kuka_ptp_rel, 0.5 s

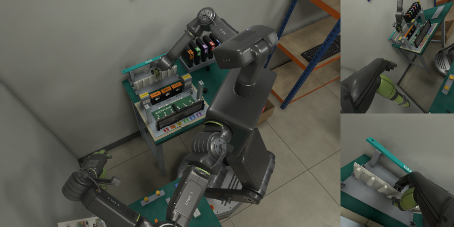R joints 96 31 -127 97 -130 67 -63, 544 -205 43, 1 0 -100, 84 -54 1, 18, tips 15 30 124, 23 63 125, 6 63 125, -10 40 66, -22 39 59. L joints 134 97 -114 98 -60 89 127, 346 447 270, -1 -1 -100, -49 87 -1, 96, tips 15 12 123, 21 -106 124, 4 -106 125, -13 -107 122, -28 -104 102. Torso joints 461. Base. Camera -20 566 1136, 28 -45 -85, -87 -49 -2

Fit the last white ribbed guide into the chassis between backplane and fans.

R: PTP_REL {A1 -0.17, A2 -0.17, A3 -0.03, A4 -0.30, A5 0.10, A6 -0.09, A7 -0.08}
R: GRIP(10.4)
R: SET_thumb({thumb_x 0.3, thumb_y 5.0, thumb_z 1.0})
R: SET_index({index_x 0.2, index_y -1.7, index_z 0.3})
R: SET_middle({middle_x 0.0, middle_y -0.5, middle_z -0.5})
